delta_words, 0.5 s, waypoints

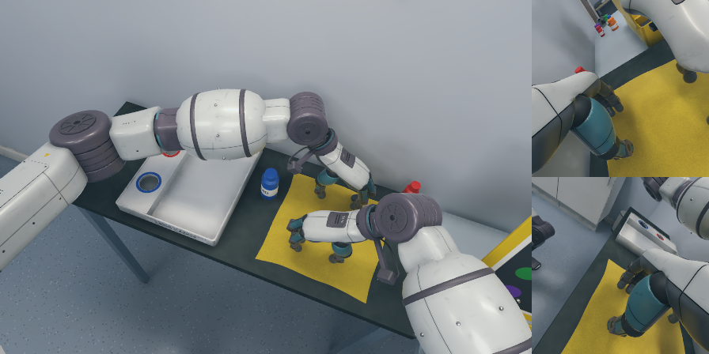R 146 737 290, 0 100 0, -92 0 39, 60, tips 21 18 153, 30 98 155, 6 99 154. L 212 740 428, 1 100 -1, -96 1 27, 60, tips 21 -18 153, 30 -99 155, 6 -98 154. Base. Camera 777, 4 84 55, 100 -4 0

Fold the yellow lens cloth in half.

R left 3 down 24 near 2 tipaway 0 open 1t500500500i500500500m500500500 L left 4 down 25 near 2 tipaway 0 open 1t500500500i500500500m500500500 B500500500
